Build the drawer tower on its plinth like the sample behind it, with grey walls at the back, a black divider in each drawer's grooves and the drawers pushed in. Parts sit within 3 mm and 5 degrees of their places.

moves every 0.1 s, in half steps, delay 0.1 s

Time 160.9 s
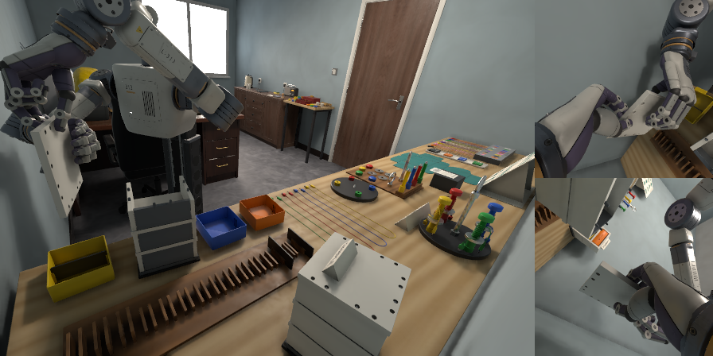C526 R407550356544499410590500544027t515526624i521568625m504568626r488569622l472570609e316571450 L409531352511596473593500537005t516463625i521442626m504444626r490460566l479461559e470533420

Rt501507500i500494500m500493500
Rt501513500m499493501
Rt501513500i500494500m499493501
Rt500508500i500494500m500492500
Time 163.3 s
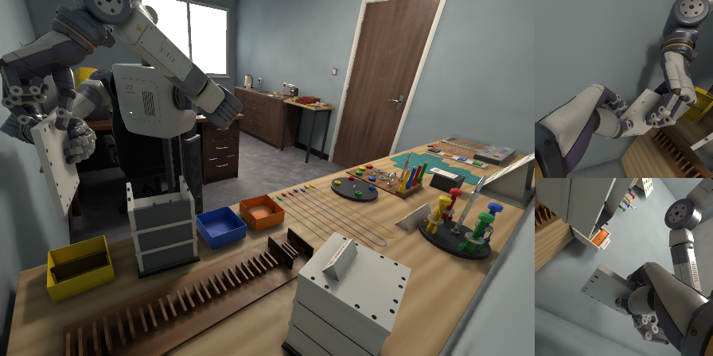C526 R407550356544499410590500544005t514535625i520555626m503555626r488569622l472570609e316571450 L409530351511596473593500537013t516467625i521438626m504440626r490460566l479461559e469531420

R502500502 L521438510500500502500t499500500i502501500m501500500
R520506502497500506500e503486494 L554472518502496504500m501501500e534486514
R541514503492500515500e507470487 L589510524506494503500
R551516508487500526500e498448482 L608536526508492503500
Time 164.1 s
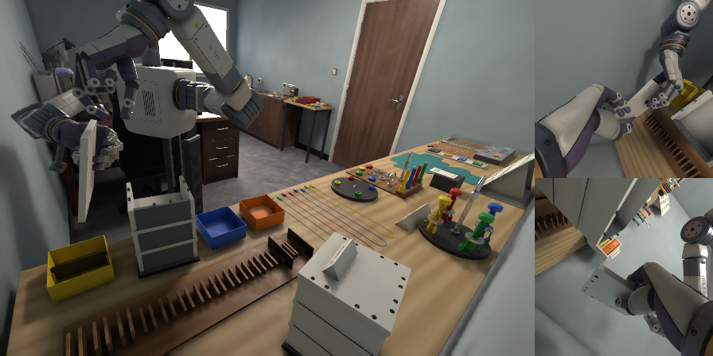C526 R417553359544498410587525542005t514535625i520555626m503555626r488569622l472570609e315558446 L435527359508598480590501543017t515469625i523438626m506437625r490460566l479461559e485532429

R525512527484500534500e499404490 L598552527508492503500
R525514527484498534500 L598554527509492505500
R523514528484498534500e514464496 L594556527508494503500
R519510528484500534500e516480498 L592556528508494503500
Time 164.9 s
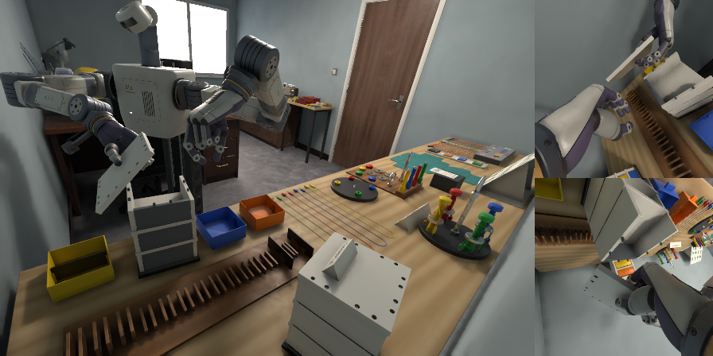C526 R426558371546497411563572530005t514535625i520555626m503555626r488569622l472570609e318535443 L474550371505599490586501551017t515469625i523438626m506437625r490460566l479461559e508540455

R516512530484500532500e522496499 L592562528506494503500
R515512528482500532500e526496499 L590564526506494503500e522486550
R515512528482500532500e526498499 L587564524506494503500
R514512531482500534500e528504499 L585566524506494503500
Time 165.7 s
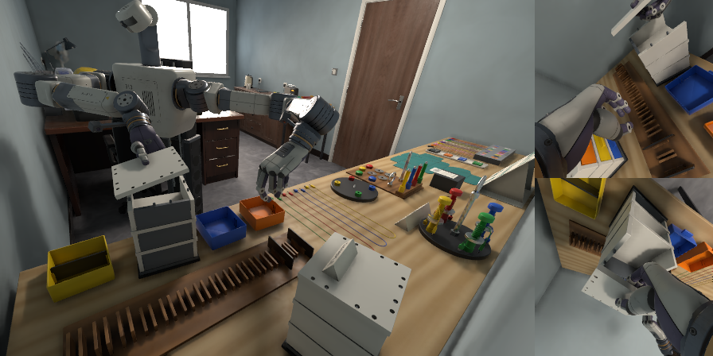C526 R432564383548497412521598508005t514535625i520555626m503555626r488569622l472570609e329534443 L511577382500600499582500558016t515469625i523438626m506437625r490460566l479461559e516537472

R506522532484502532500e528520501 L538560512
R499530526489502523500e518534502 L517536506
R496534517493500513500e504542502 L504512502
R495524509497500506500e502534502
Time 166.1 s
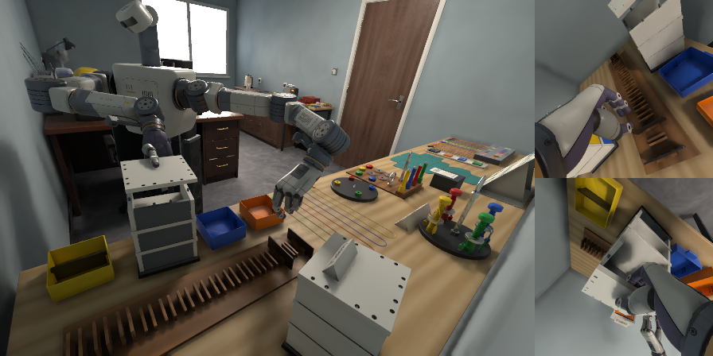C526 R434569389548498412499600497005t514535625i520555626m503555626r488569622l472570609e334539443 L520589384500600500581500559016t515469625i523438626m506437625r490460566l479461559e516537472

R498510502e502512502
Le500500502
hold
hold
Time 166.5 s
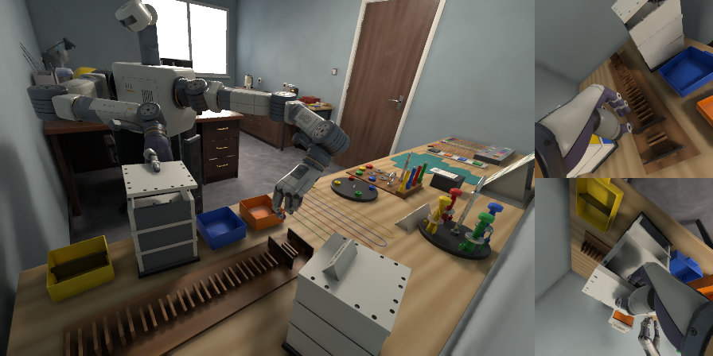C526 R433572390548498412496600495005t514535625i520555626m503555626r488569622l472570609e334544443 L520590384500600500581500559016t515469625i523438626m506437625r490460566l479461559e516536472

hold
hold
R498504502499504494500
R496510502499510488500e498530502
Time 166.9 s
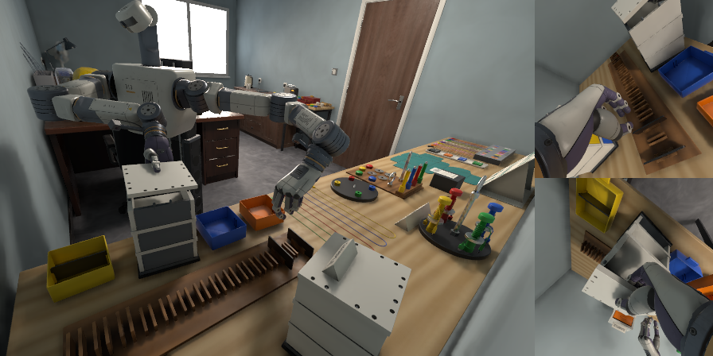C526 R433572390548498412496600496005t514535625i520555626m503555626r488569622l472570609e334544443 L520589384500600500581500559016t515469625i523438626m506437625r490460566l479461559e516537472

R496516502501510490500e498540504
R498520500501506494500e503542506
R498520500
R500520502
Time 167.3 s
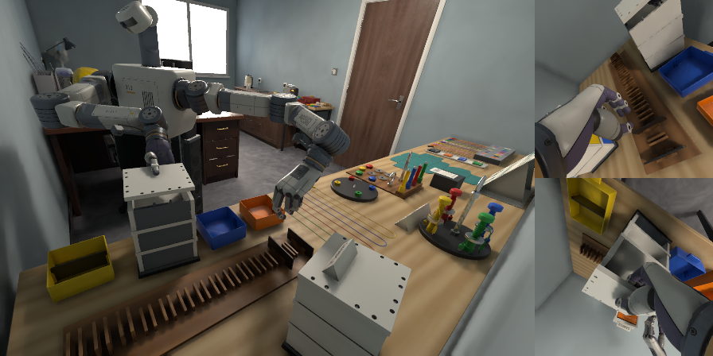C526 R432575391543495410502600496005t514535625i520555626m503555626r488569622l472570609e334550444 L520589384500600500581500559016t515469625i523438626m506437625r490460566l479461559e516537472

R500514500
R500512500
R500510500
R500510500
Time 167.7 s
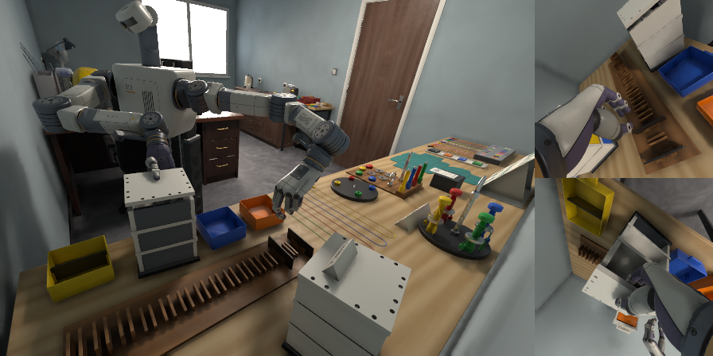C526 R432578391543495410502600496005t514535625i520555626m503555626r488569622l472570609e334553444 L520590384500600500581500559016t515469625i523438626m506437625r490460566l479461559e516537472

R500512500
R500512500e498522504
hold
hold
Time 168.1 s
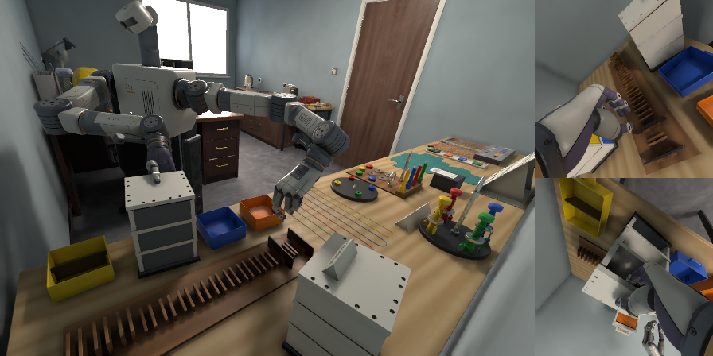C526 R432581391543495410502600496005t514535625i520555626m503555626r488569622l472570609e335555445 L520590384500600500581500559016t515469625i523438626m506437625r490460566l479461559e516537472

hold
hold
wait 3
Rt499503499i500499500m500496498
Rt500499500i500499500m500499500
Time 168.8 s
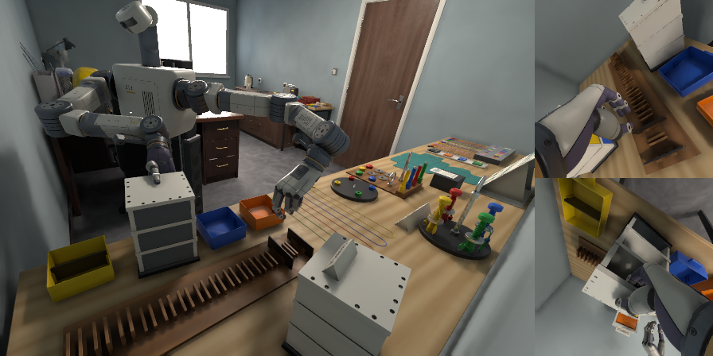C526 R432581391543495410502600496005t514535625i520555626m503555626r488569622l472570609e335556445 L520590384500600500581500559016t515469625i523438626m506437625r490460566l479461559e516537472

Rt500498500i500502500m500502500r500502500l500502500
Rt500497500i500505500m500504500r500505500l500505500
Rt500492499i500511499m500507498r500510500l500510500
Rt500490499i500515499m500513499r500511500l501509500
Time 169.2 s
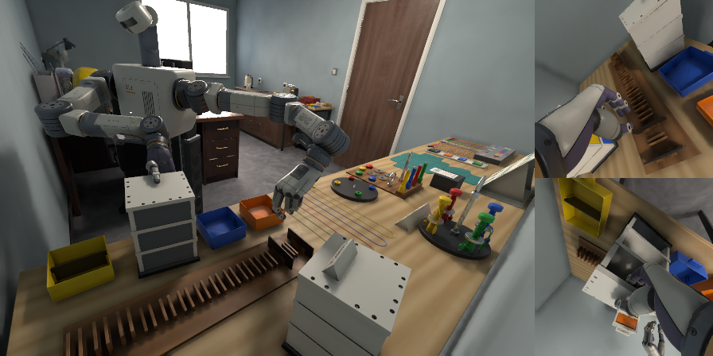C526 R432581391543495410502600496010t515532626i520558626m503558626r488571622l472572609e335556445 L520589384500600500581500559016t515469625i523438626m506437625r490460566l479461559e516537472

Rt500493499i500511499m501512499r500505500l500505500
Ri500504499m501507500r500498500l500498500
Ri500499500m501501500r500493500l500494500
Rt501500500r500491500l500492500
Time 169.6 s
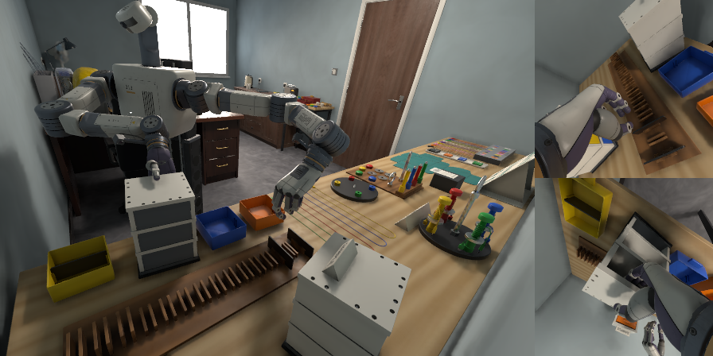C526 R432581391543495410502600496032t514524625i520571625m504570625r488579622l472580609e335556445 L520589384500600500581500559016t515469625i523438626m506437625r490460566l479461559e516537472

hold
hold
R491500513t500501500
R480500537
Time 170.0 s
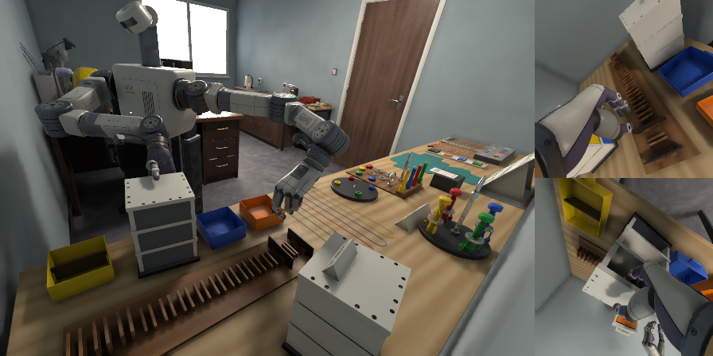C526 R432581391543495410502600496030t515524625i520569625m504569625r488570622l472572609e335556445 L520589384500600500581500559016t515469625i523438626m506437625r490460566l479461559e516537472

R468500556e468522504 L500500500
R463500567e465542510
R462502569500502498500e465540510
R460504573e467528508
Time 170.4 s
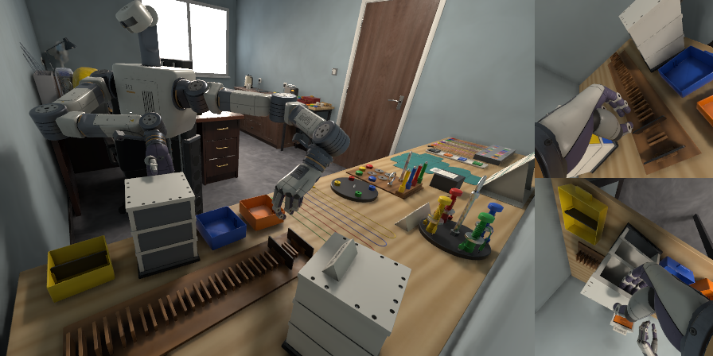C526 R427581401543495410502600496030t515524625i520569625m504569625r488570622l472572609e329561446 L520589384500600500581500559016t515469625i523438626m506437625r490460566l479461559e516537472

R461512559506506485500
R462526539520516465500
R464540518528524450500
R468546506532528444500e462568535
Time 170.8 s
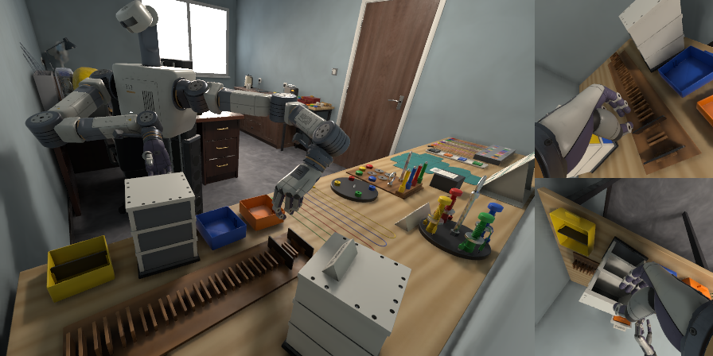C526 R418583413537496407514599501030t515524625i520569625m504569625r488570622l472572609e321569449 L520590384500600500581500559016t515469625i523438626m506437625r490460566l479461559e516537472

R468550500534530442500
R468552500534532444500
R466554502532532446500
R462554502532534446500
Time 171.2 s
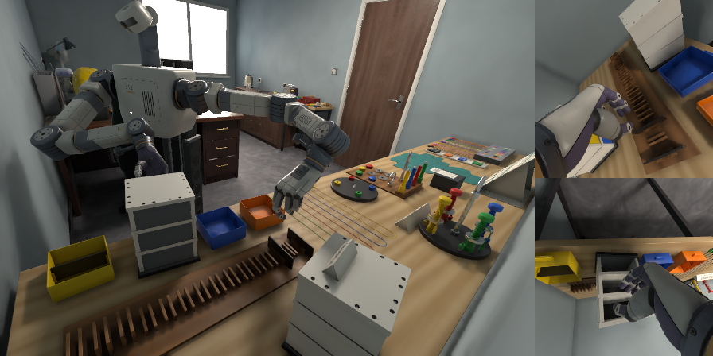C526 R411594413517508402554583516030t515524625i520569625m504569625r488570622l472572609e313584457 L520590384500600500581500559016t515469625i523438626m506437625r490460566l479461559e516537472

R460556505534536446500
R459556507534536448500
R457558509532538448500
R455558509532540448500
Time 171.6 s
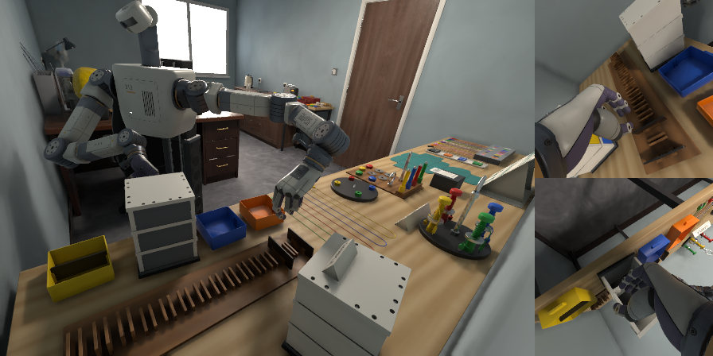C526 R402606415499529404585551514030t515524625i520569625m504569625r488570622l472572609e308600472 L520590384500600500581500559016t515469625i523438626m506437625r490460566l479461559e516537472

R453558511532540450500
R449558512533542452500
R445558514533542452500
R443556515531544452500
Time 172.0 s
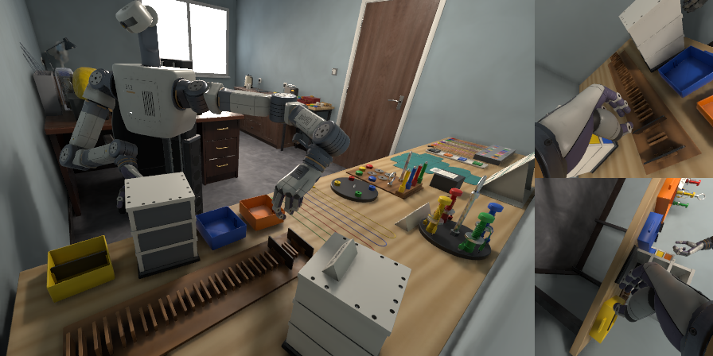C526 R391620417487553417599516494030t515524625i520569625m504569625r488570622l472572609e304611490 L520590384500600500581500559016t515469625i523438626m506437625r490460566l479461559e516537472

R439554513531546454500
R439552511529546454500
R435550510529548454500
R429548510527550457500
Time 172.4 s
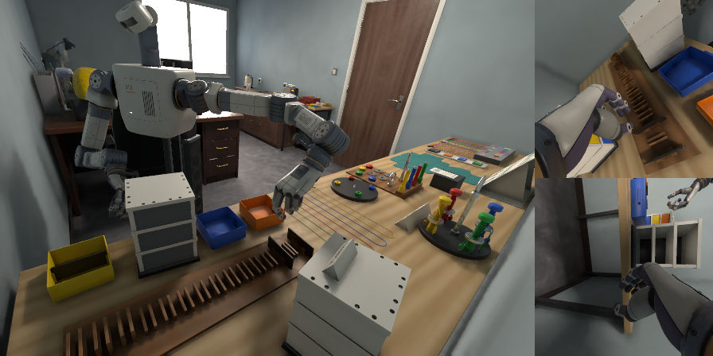C526 R379632421485575436592487463030t515524625i520569625m504569625r488570622l472572609e303618509 L520589384500600500581500559016t515469625i523438626m506437625r490460566l479461559e516537472

R422544507525550457500
R418540503523552457500
R413534498523554457500
R409528494521556457500
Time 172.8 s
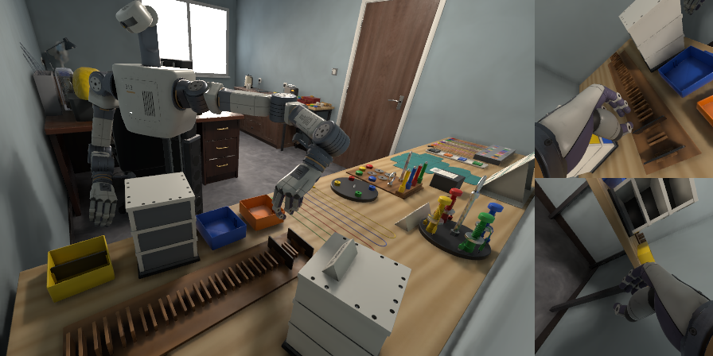C526 R363642423492590456565472430030t515524625i520569625m504569625r488570622l472572609e304620526 L520590384500600500581500559016t515469625i523438626m506437625r490460566l479461559e516537472

R413522492516552462500
R422516491511544471500
R449508492508530481500
R475502495503514492500
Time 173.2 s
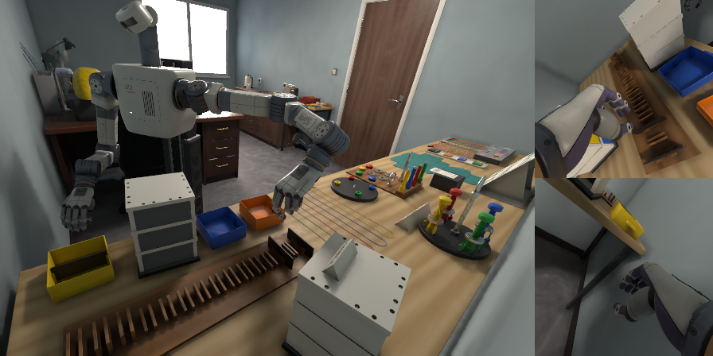C526 R346647423504595469526469409030t515524625i520569625m504569625r488570622l472572609e308621535 L520590384500600500581500559016t515469625i523438626m506437625r490460566l479461559e516537472

hold
hold
R502500500500500500500
B497502501
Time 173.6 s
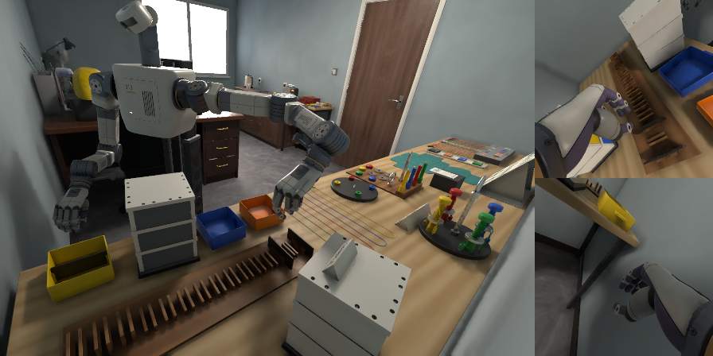C526 R343647422506595470519469407030t515524625i520569625m504569625r488570622l472572609e309621536 L520590384500600500581500559016t515469625i523438626m506437625r490460566l479461559e516537472

B489509503
B477518506
B465526508
B457533510
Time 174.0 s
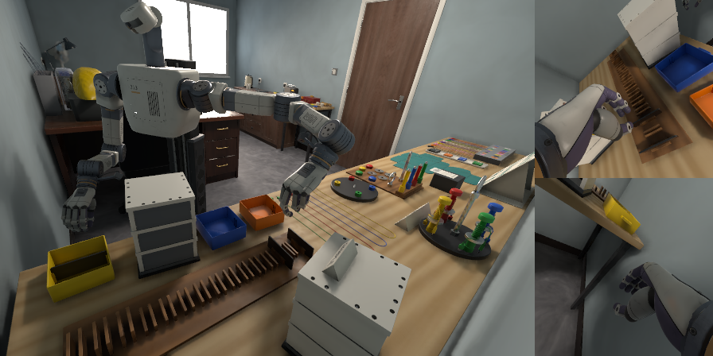C526 R350648426507595470520470407030t515524625i520569625m504569625r488570622l472572609e313621539 L527590390501600501580499559016t515469625i523438626m506437625r490460566l479461559e521537476

B454536511
B456535511
B463530509
B472523507
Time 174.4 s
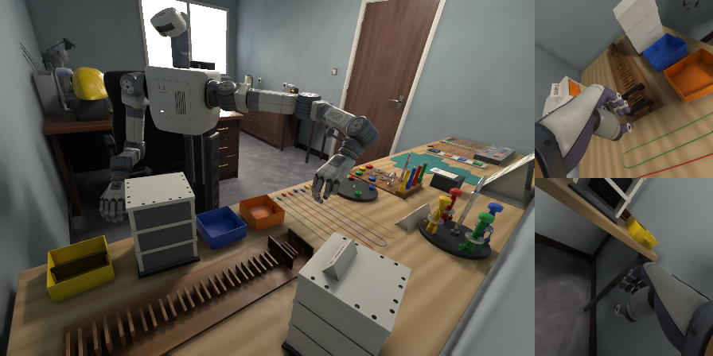C526 R374647440507595470523469408030t515524625i520569625m504569625r488570622l472572609e332621551 L552590410500600500578500562016t515469625i523438626m506437625r490460566l479461559e542537495

B483514504
hold
hold
hold
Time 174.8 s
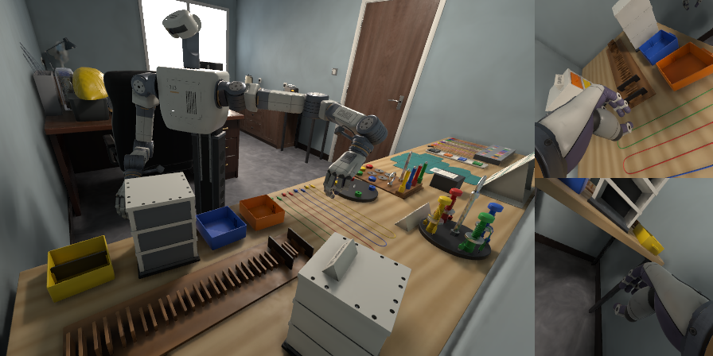C526 R381647445507595470524469408030t515524625i520569625m504569625r488570622l472572609e341621556 L560590416500600500578500563016t515469625i523438626m506437625r490460566l479461559e551537504

hold
hold
hold
hold
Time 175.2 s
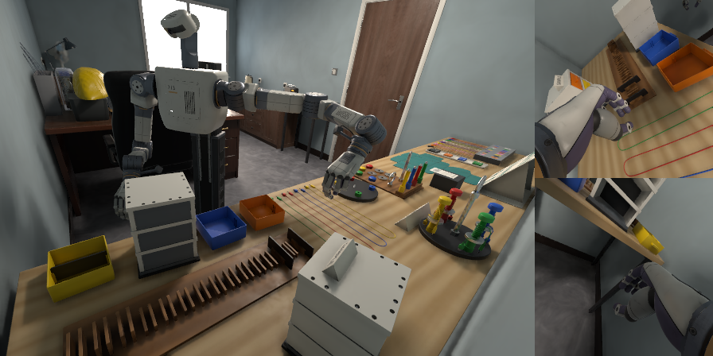C526 R380647444508595470524469408030t515524625i520569625m504569625r488570622l472572609e340621556 L559590416500600500578500563016t515469625i523438626m506437625r490460566l479461559e550537503

hold
L480494482502500502500t500497499i500502499
L458492465504502504500t501493498i500504499m500502499r500499499l500500499
L435506445507504505500t500497500i500501500m500501500r500499500l499500500
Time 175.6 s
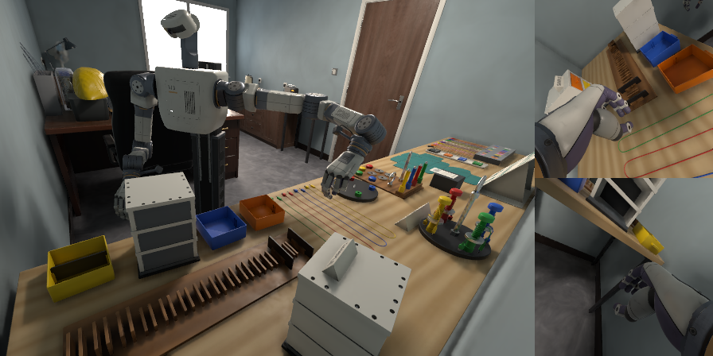C526 R380647444508595470524469408030t515524625i520569625m504569625r488570622l472572609e340621556 L556589414499600501578500563015t515468624i523439625m506437625r490460566l479461559e550538502

L424522434507502505500t501495498i500502499m500502499r500500499l500500499
L418534431509502505500t501492498i500504499m500504499r500500497l501500497
L418538433509502505500t500503501i501499501m500500501r500500501l501500501
L420546433507504507500m500499501
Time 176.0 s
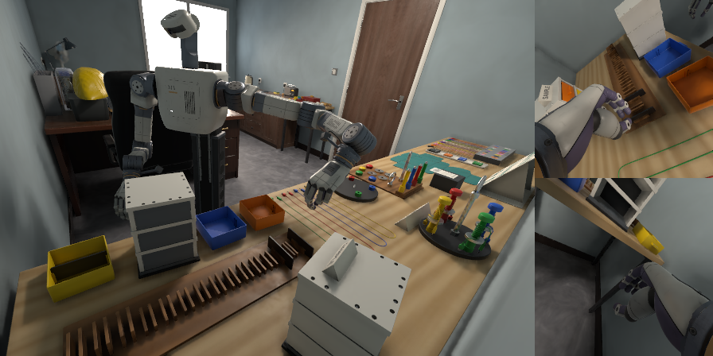C526 R380647444508595470524469408030t515524625i520569625m504569625r488570622l472572609e340621556 L540593401495600507579499561003t516460622i523442624m506441624r490460564l479461557e546545490

L424550436507502505500t499507502i500497501r500500502l500500502
L426558438507502505500
L433566445504502504500
L453566461
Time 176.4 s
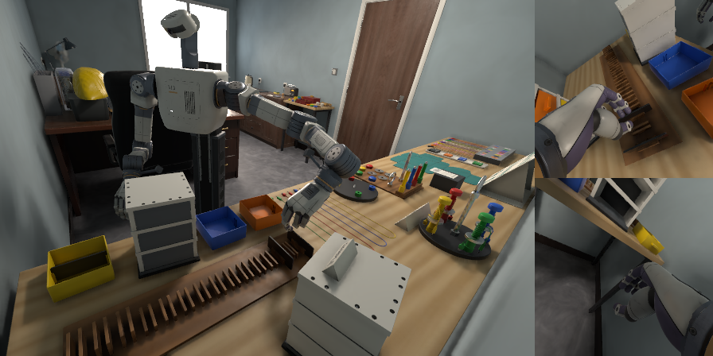C526 R380647444508595470524469408030t515524625i520569625m504569625r488570622l472572609e340621556 L524605388491599512580500560013t515467624i524439626m506439625r490460566l479461560e535553474

L473560479
L491536493
hold
hold
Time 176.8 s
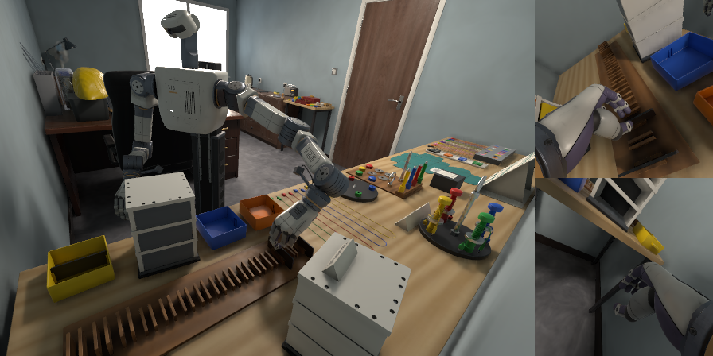C526 R380647444508595470524469408030t515524625i520569625m504569625r488570622l472572609e340621556 L519615384491599513581500559013t515467624i523439625m506439625r490460566l479461560e528558468

hold
L500500500
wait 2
L500512500
L500524500500500502500e493502493
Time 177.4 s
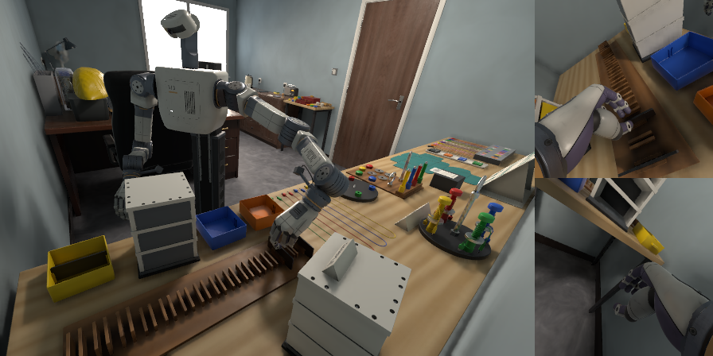C526 R380647444508595470524469408030t515524625i520569625m504569625r488570622l472572609e340621556 L519615384491599512581500559013t515467624i523439625m506439625r490460566l479461559e528558468

L498532500
L500528500
L500520500
hold
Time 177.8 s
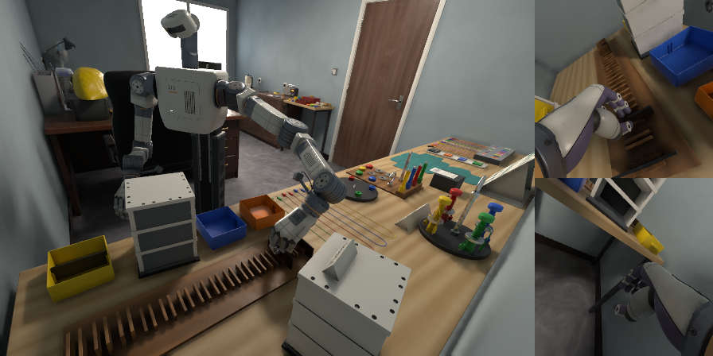C526 R380647444508595470524469408030t515524625i520569625m504569625r488570622l472572609e340621556 L519620384490599513581500559013t515467624i523439625m506439625r490460566l479461559e527560467

L500500500
hold
Lt500495500i500505500m500505500
hold
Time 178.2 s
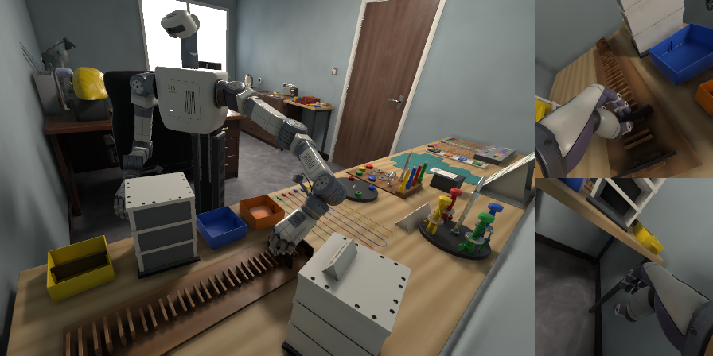C526 R380647444508595470524469408030t515524625i520569625m504569625r488570622l472572609e340621556 L519621384490599512581501559013t515467624i523439625m506439625r490460566l479461559e527560467

Lt500495500i500506500m500505500
Lt500495500i500506500m500505500
Lt500496500i500506500m500505500
Lt500500499i500501500m500503500
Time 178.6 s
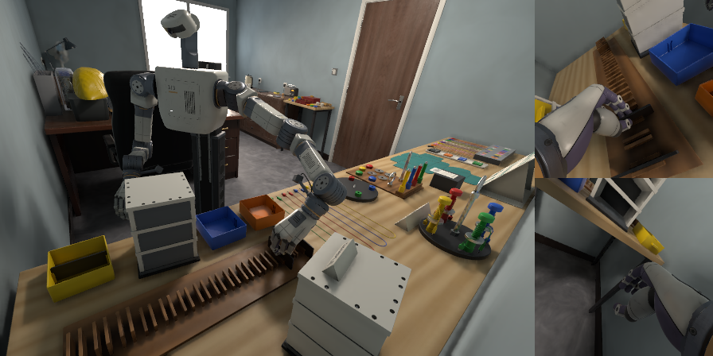C526 R380647444508595470524469408030t515524625i520569625m504569625r488570622l472572609e340621556 L519621384490599512581500559002t515462625i524445626m506445625r490460566l479461559e527560467

Lt501492497i499504498m500502498r500500499
Lt501484494i498507496m500505496r500500497l500500498
Lt502479492i498509496m499507496
Lt502481493r500500497l501500497
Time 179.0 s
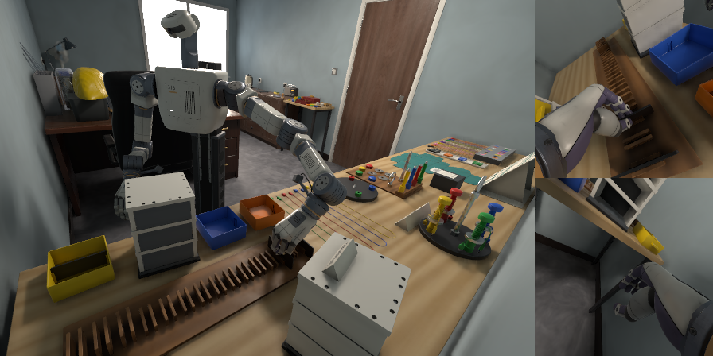C526 R380647444508595470524469408030t515524625i520569625m504569625r488570622l472572609e340621556 L519621384490599512581500559000t515461624i524447626m506446625r490460565l479461559e527560467

Li498510496m499508496r500500497
Ll501499497
Li497510496r500500497
L500496500
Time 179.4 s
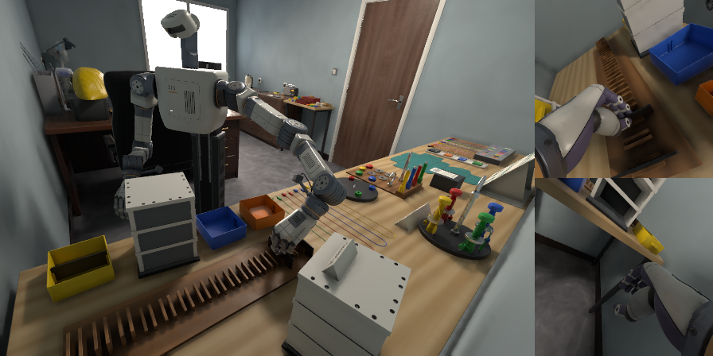C526 R380647444508595470524469408030t515524625i520569625m504569625r488570622l472572609e340621556 L519621384490599512581500559000t515460624i525447626m506446625r490460561l479461556e527560467

L500472500r500500497l500500498
L498446502
L489428507500490500500
L477428513500478500500r499499498l500499498
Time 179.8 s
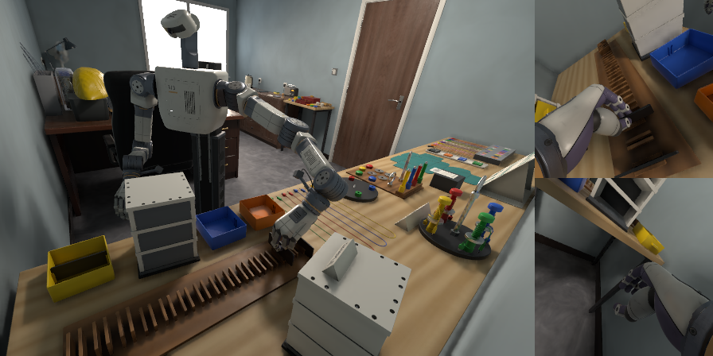C526 R380647444508595470524469408030t515524625i520569625m504569625r488570622l472572609e340621556 L519616384490599512581500559000t515460624i524446626m506446625r491460558l479460553e528558468

L468442520500468500500
L464462522500462500500
L460476523500460500500
L460482523498460502500r500498499l500499499
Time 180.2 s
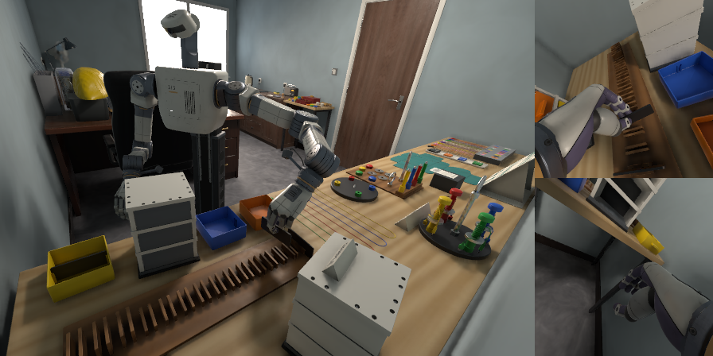C526 R380647444508595470524469408030t515524625i520569625m504569625r488570622l472572609e340621556 L513604387489599510566500575000t515460624i524446626m506446625r490459557l479459551e539552480

L460484523498458502500
L460486523498458502500
L460490521498460502500
L462492520498460502500
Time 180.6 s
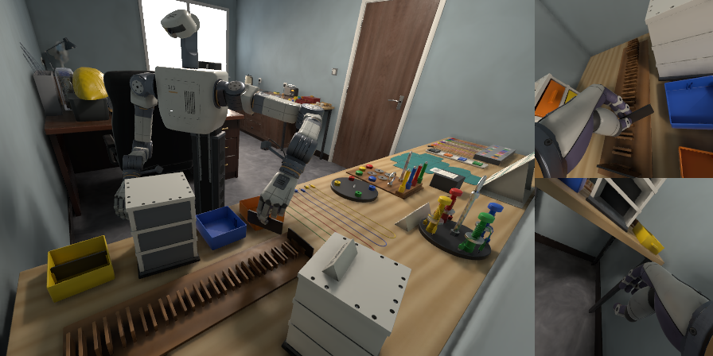C526 R380647444508595470524469408030t515524625i520569625m504569625r488570622l472572609e340621556 L505600392486599505542501591000t515460624i524446626m506446625r490457556l478458551e545547489

L462492520500458502500
L460494523500458500500
L460496523500458500500
L460496523500460500500
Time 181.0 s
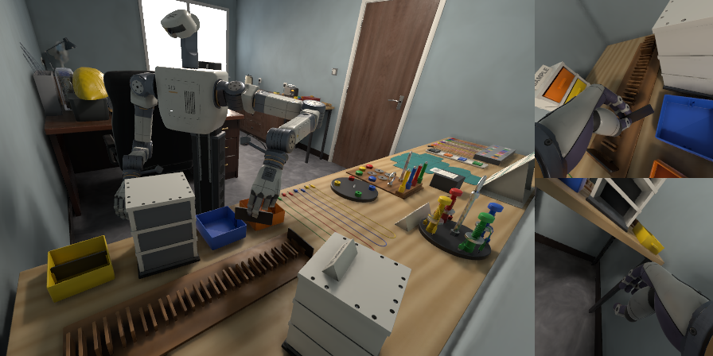C526 R380647444508595470524469408030t515524625i520569625m504569625r488570622l472572609e340621556 L497599396485599500514502599000t515460624i524446626m506446625r490457556l478458550e547544493

L460498521500458500500
L460498521498458500500
L460502521498458502500
L458502523498460502500e484514470
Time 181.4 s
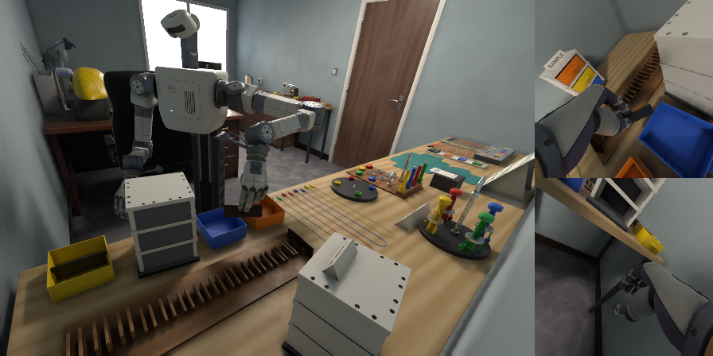C526 R380647444508595470524469408030t515524625i520569625m504569625r488570622l472572609e340621556 L489598401486599495485503599000t515460624i524446626m506446625r490457556l478458550e546546491

L456504523500458500500
L454506523500458500500
L449516528500460500500
L449524528500462500500
